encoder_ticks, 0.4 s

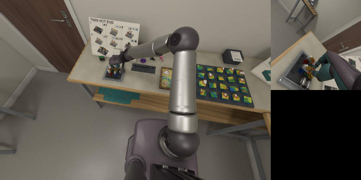R joints -8 59 35 84 21 14 -91, 542 397 97, 22 9 -97, 3 100 9, 0, tips 15 37 124, 16 55 126, 7 46 63, -10 42 56, -22 42 51. Torso joints 775. Base. Camera 7 164 791, 46 6 -88, 14 -99 0
1956,2722,2444,3003,2283,2206,1014,0,15,37,124,16,55,126,7,46,63,-10,42,56,-22,42,51,775,0,0,2048

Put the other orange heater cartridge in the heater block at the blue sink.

1970,2721,2471,3045,2269,2127,983,0,18,49,120,18,43,122,7,45,63,-11,42,56,-21,41,52,775,0,0,2048
